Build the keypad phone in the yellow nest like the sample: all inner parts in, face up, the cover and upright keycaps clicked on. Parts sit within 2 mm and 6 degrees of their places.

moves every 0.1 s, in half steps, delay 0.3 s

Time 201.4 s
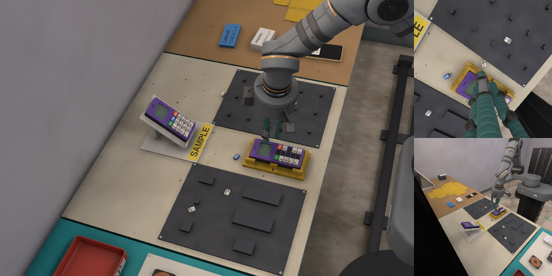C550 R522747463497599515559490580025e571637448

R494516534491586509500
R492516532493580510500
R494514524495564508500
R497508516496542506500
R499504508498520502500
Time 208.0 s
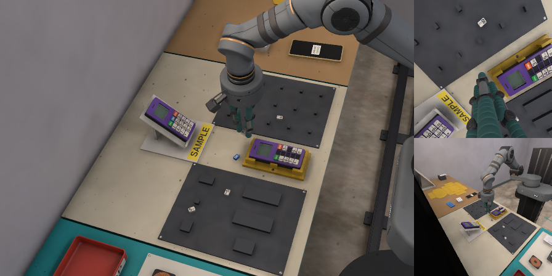C550 R508749469505600505599496489019e555648456

R544494473498402500500e547472485
R542494473498404502500
R542496473500404502500
R542498475502402500500
R542502475502406500500
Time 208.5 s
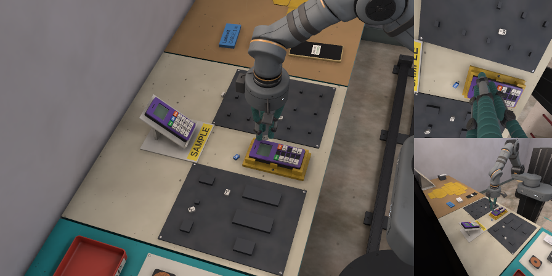C550 R520746462499600505571498571019e568640452

R540506477502414500500
R529508482502436500500
R517510489502460500500
R506508496500482500500
hold
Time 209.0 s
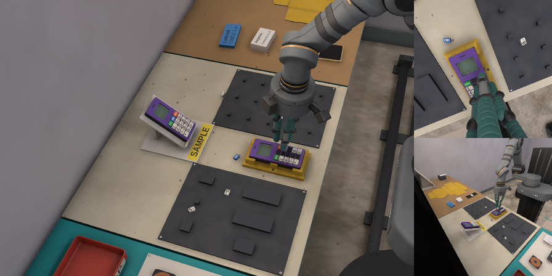C550 R531747456493600503495497600019e578633449

R500500500
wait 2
R500502500
R502506500
R502510500
R502510500500498500500
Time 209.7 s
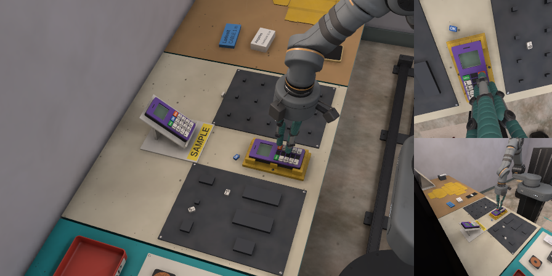C550 R532748455493600502483497598019e579633448

R502508500
hold
R500502500
R500502500500500500510
R500500500500500500506
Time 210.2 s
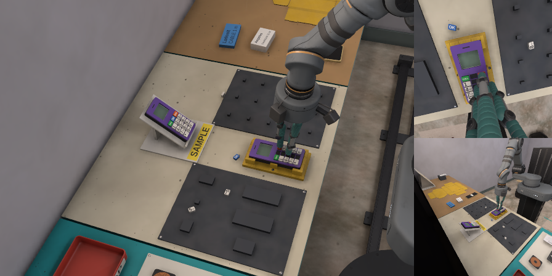C550 R532750455493600502482496598019e578634449

hold
R500500500
R500500500
R500492500
R502484502504500500500
